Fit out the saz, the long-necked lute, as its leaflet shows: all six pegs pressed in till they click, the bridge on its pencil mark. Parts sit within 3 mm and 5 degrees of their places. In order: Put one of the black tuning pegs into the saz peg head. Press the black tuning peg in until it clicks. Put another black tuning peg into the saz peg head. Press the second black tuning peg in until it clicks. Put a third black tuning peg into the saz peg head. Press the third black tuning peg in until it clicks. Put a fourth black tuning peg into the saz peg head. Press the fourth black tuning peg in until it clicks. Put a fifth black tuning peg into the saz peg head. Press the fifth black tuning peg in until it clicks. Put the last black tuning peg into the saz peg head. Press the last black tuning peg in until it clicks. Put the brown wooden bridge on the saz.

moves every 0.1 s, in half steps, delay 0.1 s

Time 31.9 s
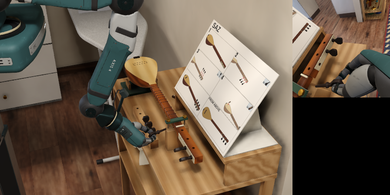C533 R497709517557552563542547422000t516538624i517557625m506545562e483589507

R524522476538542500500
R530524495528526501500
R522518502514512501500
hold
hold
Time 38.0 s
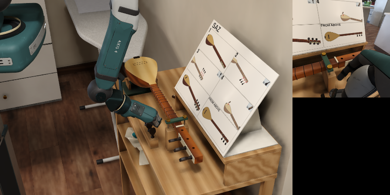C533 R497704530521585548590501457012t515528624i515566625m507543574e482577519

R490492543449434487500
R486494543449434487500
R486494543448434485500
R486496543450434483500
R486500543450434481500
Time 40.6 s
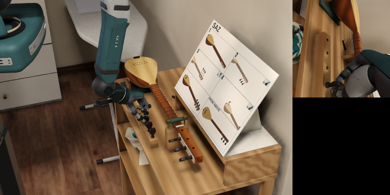C533 R491721557543588481548496588002t515533624i516558626m507543574e471587547

Rt500503499i500496498
Rt501508497i501490496m500500498
Rt502514495i503485494m500500497
Rt502514495i503486494m500500497
R500498500t501514495i502485494m500500497
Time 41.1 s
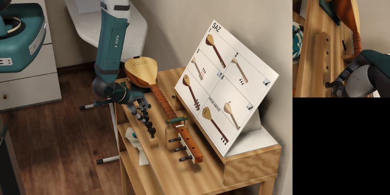C533 R491721557543588481548496588000t515535624i516554625m507544572e471587547

R500480500i502485494m500500497
R500458500m500500497
R500438500m500500497
R500426498
R501408494t501513496m500500497
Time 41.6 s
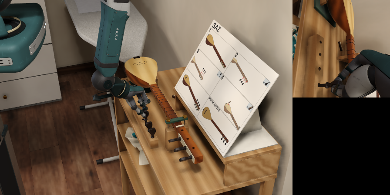C533 R491713557543588481548496588000t516536623i518554626m507544567e471580548

R507392487500504500500
R517388470500510500500
R532398451500516500500m500501498
R551434425500524500500
R571472403502532498500
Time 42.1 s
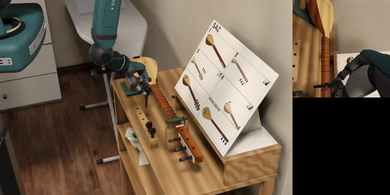C533 R494687551541588479553495585000t515536623i518554626m507544564e470553541

R580496390502534498500
R582502386500534498500
R582502384500532498500
R582502384500532498500
R580502388502530498500t503513496
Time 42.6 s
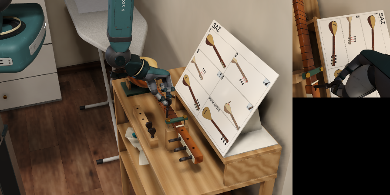C533 R513683525535588469575494566000t515536624i518554626m507545563e476549520

R573506395502526498500
R556518416500520498500
R539530442500512498500
R519542470500506500500
R507544487
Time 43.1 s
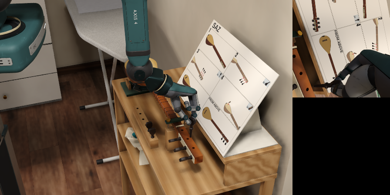C533 R529686503529588463586492550000t516536624i518554626m507545563e479553505

R502530496
R500514498500500498500
hold
hold
hold
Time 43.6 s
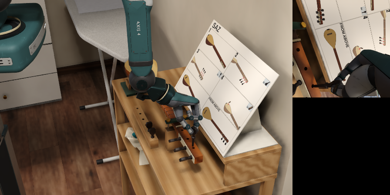C533 R530691501529588463587492549000t516536624i518554626m507545563e481559504

R502504500
R502508500
R502510500
R500512500
R500512500
R500512500
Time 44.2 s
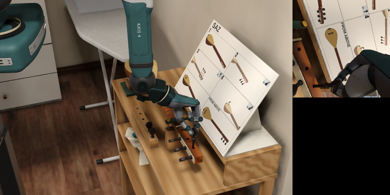C533 R530693501529588463587492549000t516536624i518554626m507545563e481560504

hold
hold
hold
R498506498t504521492i502477489
R498512498t504526488i503473485
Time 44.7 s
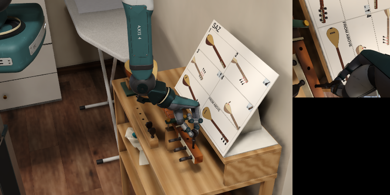C533 R530694501529588463587492549000t516536624i518554626m507545563e481562504

R498516498t504527488i504472485
R500518500
R500518500
R500518500t503520492i504478490
R500516500t501507498i501492497
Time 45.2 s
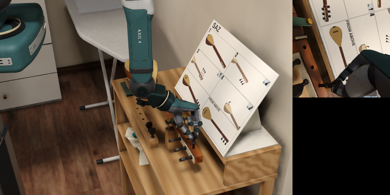C533 R530697501529588463587492549000t516537623i516554625m507545563e482564503

Rt500499500i500501500
Rt501497500i500503500
Rt501496500i500503500
hold
Rt500499500i500502500m500500501
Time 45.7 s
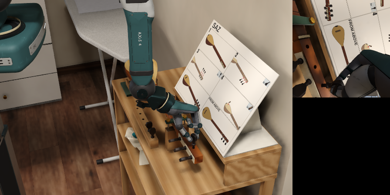C533 R530699501529588463587492549002t517534624i516557626m507545563e482566503

Rt499500501i499503500m500498504
R498498500t499498501i499504500m500499507
R498482498i499504500m500500504
R496466498m500500502
R491466495500502500500t499499500m499500502
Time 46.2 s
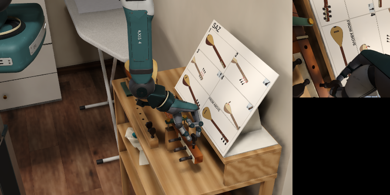C533 R529696501529588463587492549007t516531625i515563626m507544569e482565503

R487476493
R485488489m500500502
R485496491500502500500m500500502
R489508493m500500502
R496516496m500500502
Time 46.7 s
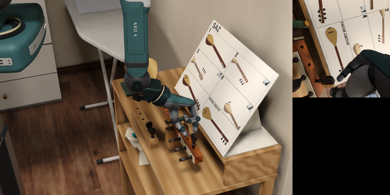C533 R526691499529588462588492547008t515530624i515564626m506543571e481558502

R498522498m500500502
R498522500
R496524498
R496530498
R496534496
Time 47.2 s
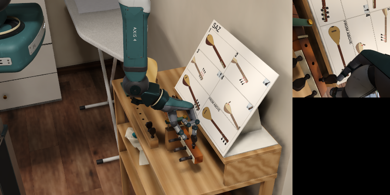C533 R526694499530588462588491547008t515530624i515565626m506543574e481562502

R498530498i501498499
R498522498i501497499
hold
hold
R490498501t500497500i501500500
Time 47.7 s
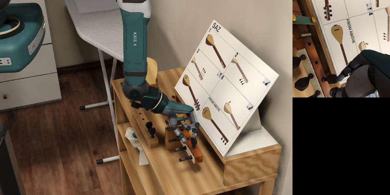C533 R526697499530587462588490547008t515530624i515565625m506543574e482565502

R479478508499496506500
R453470537492484501500
R424476567488472497500i499501500
R410496591486464497500i499502500
R415512602488462497500
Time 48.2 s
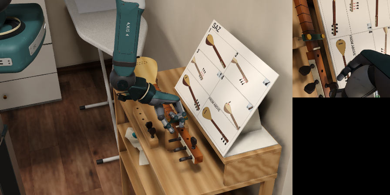C533 R514692508535585462581493559011t515527625i516565625m506543574e481560507

R428536607492462497500
R440556610496464498500
R450568611500466500500
R456570609500468500500
R464564590502474500500
